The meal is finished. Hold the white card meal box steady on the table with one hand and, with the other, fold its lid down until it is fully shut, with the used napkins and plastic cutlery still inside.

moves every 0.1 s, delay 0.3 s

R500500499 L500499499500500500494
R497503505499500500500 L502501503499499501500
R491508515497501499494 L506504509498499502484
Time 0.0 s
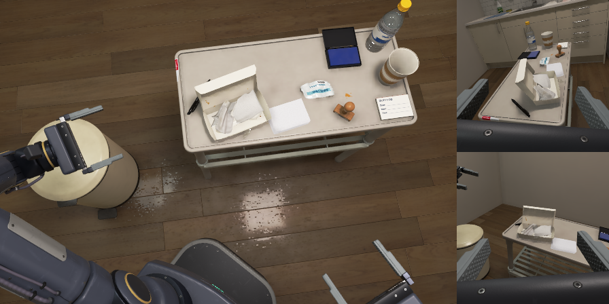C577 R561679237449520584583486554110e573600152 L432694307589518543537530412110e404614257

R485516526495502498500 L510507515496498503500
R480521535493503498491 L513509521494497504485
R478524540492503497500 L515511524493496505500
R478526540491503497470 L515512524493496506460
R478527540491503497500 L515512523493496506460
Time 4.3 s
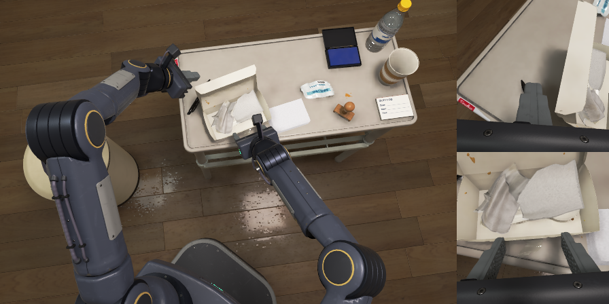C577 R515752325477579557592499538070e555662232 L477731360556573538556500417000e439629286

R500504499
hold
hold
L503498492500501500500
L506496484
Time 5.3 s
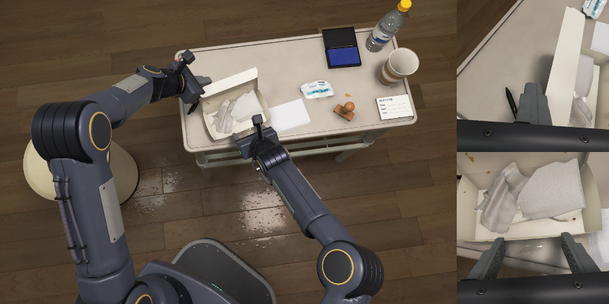C577 R514753325476578557592500539070e556664232 L487731355556574538555500417000e441628286

L511506472499506501500
L510510474499506501500
L509514476499506501500
L508518478499506502500
L507520481500506502500
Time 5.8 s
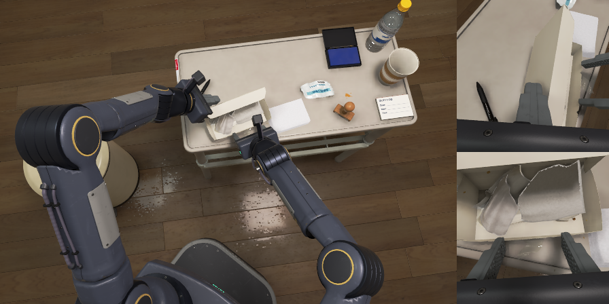C577 R515753325476578557592500539070e556664232 L493733341558575533549500413000e439624283

L506521485500506501500
L504521490499505501500
L503518493499504501500
L502516495500503501500
L500512497500502501500
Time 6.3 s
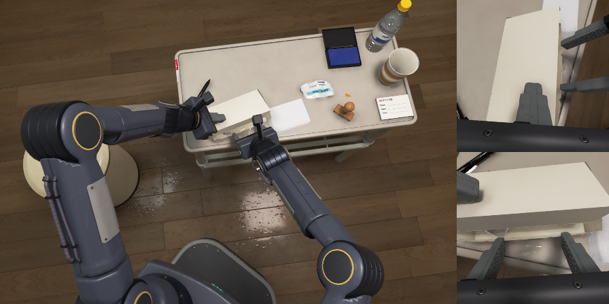C577 R515753325476578557592500539070e556664232 L497744331559577526539500408000e437630286

L500509498500502501500
L500505499
L500504499
hold
hold
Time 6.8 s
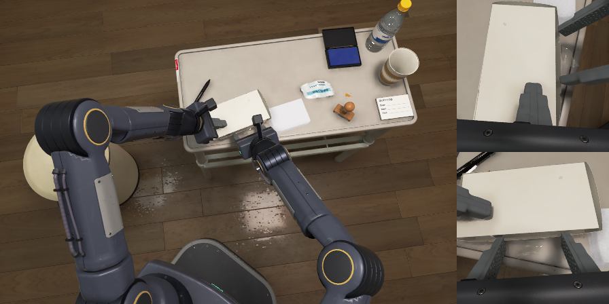C577 R515753325476578557592500539070e556664232 L497751330559578522535500406000e438636290

hold
R500503498
R500502498 L500501499
R500501498 L500500499
R500500498 L500499499
R500499498 L500498499
R500498498 L500497499
R500496498 L500495499
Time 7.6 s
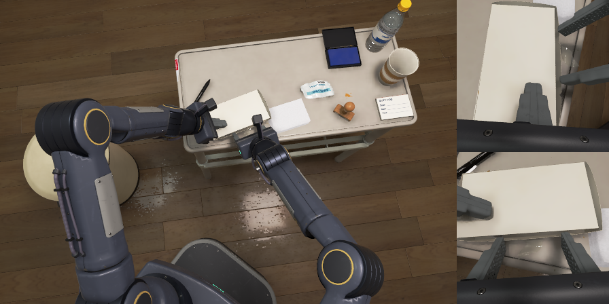C577 R515753325476578557592500538070e555664232 L497751330559578522535500406000e438636290

R501494498 L499494498500500500540
R502492496 L499490498500500500540
R503489492500500500540 L497485498500500500540
R505483486 L490476496500500500540
R507477481e505467491 L482470494500500500540
